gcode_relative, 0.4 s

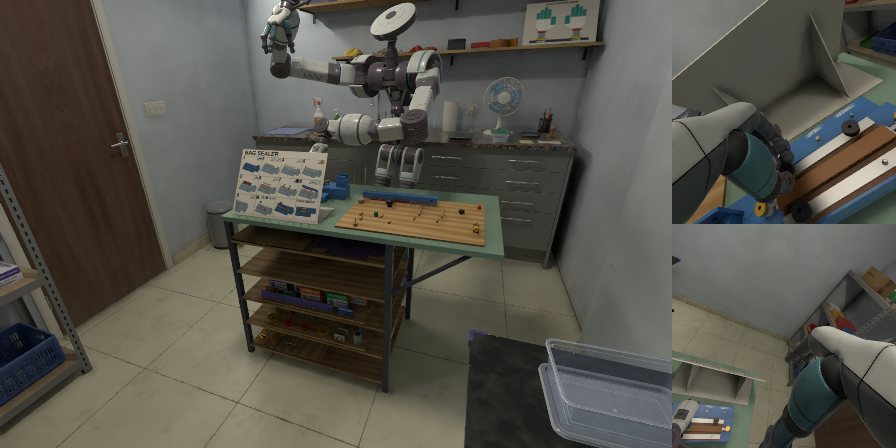R 650 -221 1494, 0 0 -100, 100 0 0, 119, tips 21 -14 152, 30 130 154, 6 130 155. L 657 -61 917, 0 2 -100, -95 -30 -1, 14, tips 21 -41 153, 34 -75 155, 8 -75 154. Base. Camera 1834 1043 1395, -70 -58 -41, -63 78 -4

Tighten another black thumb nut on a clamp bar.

T2 G91 G1 X0.9 Y1.6 Z1.0 A0.1 B0.5 C-39.8 S0.0
